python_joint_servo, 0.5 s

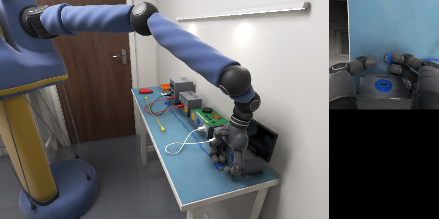R joints 112 78 121 41 53 51 89, 91 -1190 13, -14 12 -98, 65 76 0, 30, tips 0 -27 159, 15 26 160, -15 26 160. Torso joints 721. Base. Camera -471 -1287 491, 77 48 -42, 53 -85 0
arm.servo_j([1.950, 1.356, 2.107, 0.708, 0.929, 0.889, 1.557])
arm.gripper.move(0.030)
arm.move_thumb(0.000, -0.027, 0.159)
arm.move_index(0.015, 0.026, 0.160)
arm.move_middle(-0.015, 0.026, 0.160)
torso.move(0.721)
base.move(0.000, 0.000, 0.000)

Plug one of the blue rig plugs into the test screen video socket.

arm.servo_j([1.940, 1.343, 2.082, 0.751, 0.934, 0.842, 1.544])
arm.move_index(0.015, 0.025, 0.160)
